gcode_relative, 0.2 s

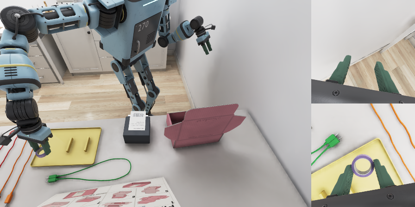R 142 -808 76, 7 -24 -97, -93 -36 2, 43. L 419 282 117, 62 0 -79, 1 -100 0, 50. Base. Camera 693 -788 693, -38 56 -74, 82 57 1

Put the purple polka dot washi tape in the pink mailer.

T1 G91 G1 X6.6 Y8.0 Z24.3 A-3.6 B-1.0 C0.3 S38.4
